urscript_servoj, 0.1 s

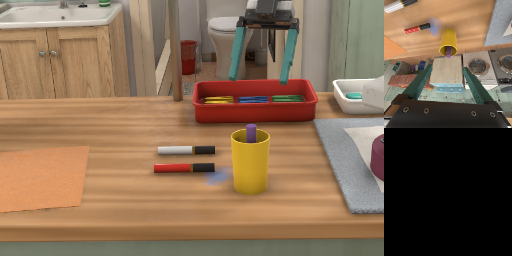R joints -11 13 130 27 70 -156, 215 196 197, -28 58 -77, -90 -43 0, 80. Camera -408 908 490, 69 -61 -38, -67 -74 -4
servoj([-0.1928, 0.2199, 2.2708, 0.4735, 1.2137, -2.7201])
rq_move(1)

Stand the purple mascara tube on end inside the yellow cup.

halt
